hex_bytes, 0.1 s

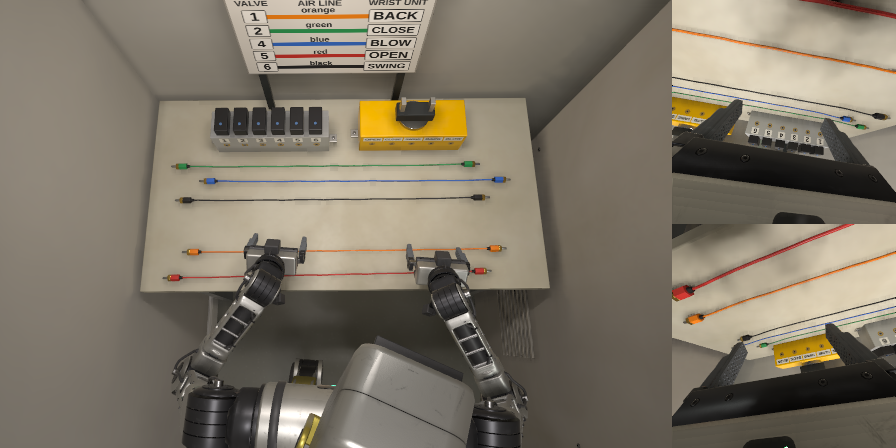R 238 1061 203, 5 77 64, -100 0 7, 110. L -142 1062 231, 5 77 64, -100 0 7, 110. Base. Camera 2001, 0 97 25, 100 0 0

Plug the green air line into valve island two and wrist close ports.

8008008008008008000008028037FD800800800000949803833
